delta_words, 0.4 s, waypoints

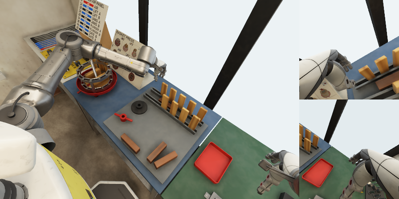R 378 477 111, 0 100 0, 71 0 70, 104, tips 9 -10 133, 25 112 135, 7 113 135, -11 113 131. L 79 599 679, 0 100 1, -62 0 -78, 34, tips 14 -25 134, 26 -76 136, 7 -76 136, -11 -43 71. Base. Camera 782, 3 77 64, 100 -3 0

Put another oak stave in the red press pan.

R right 1 tipaway 0 L right 43 down 4 near 19 cw 5 open 1t500500500i500500500m500500500r500500499 B500500500
